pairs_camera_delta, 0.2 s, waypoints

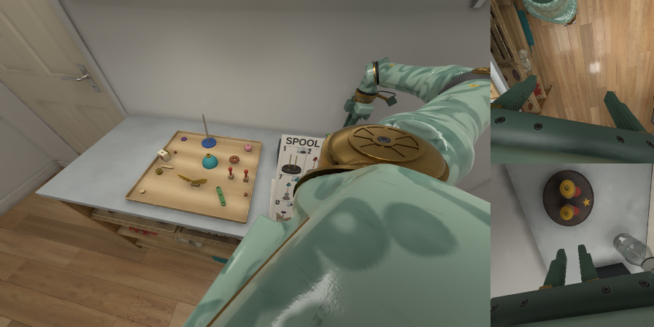R 423 -148 678, 1 67 74, -18 73 -66, 20. L -383 248 78, 0 67 74, -57 61 -55, 110. Base. Head -55 48. Camera 550, 0 -67 -74

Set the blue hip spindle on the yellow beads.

R: position x=-61 y=-9 z=+16 rotation rx=+0.0 ry=-0.5 rz=-0.5 | L: position x=+0 y=+0 z=+0 | base forward=+0 left=+0 turn_left=+0.0
